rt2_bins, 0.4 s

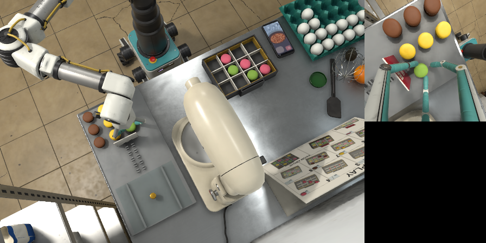R 554 -325 31, -17 1 -98, -47 88 9, 41, tips 0 -29 199, 19 12 198, -24 16 199. Base. Camera 966 -275 1189, -26 11 -96, 48 87 -3

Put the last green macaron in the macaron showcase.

0 128 128 132 128 128 128 217 128 128 128 128 128 128 127 127 128 128 128 128
